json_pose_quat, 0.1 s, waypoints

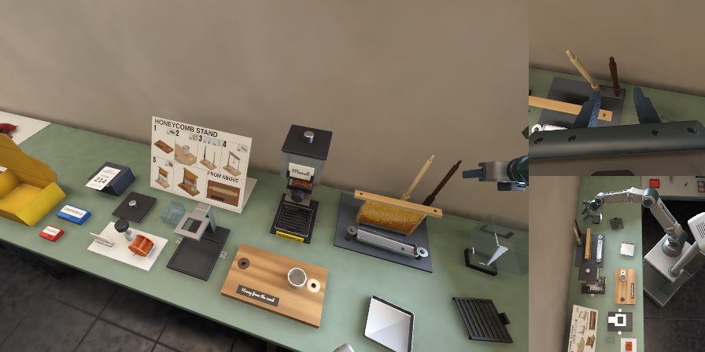R 712 328 1118, 37 53 -77, 83 -55 2, 46. Base. Head 60 47. Camera -36 219 1617, 35 59 -73, 86 -51 0
{"arm": {"position": [0.712, 0.328, 1.118], "rotation": [0.154, -0.827, -0.447, -0.304], "gripper": 0.046}, "base": [0.000, 0.000, 0.000], "head": [1.040, 0.818]}

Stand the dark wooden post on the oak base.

{"arm": {"position": [0.723, 0.346, 1.128], "rotation": [0.154, -0.822, -0.456, -0.303]}, "head": [1.027, 0.818]}
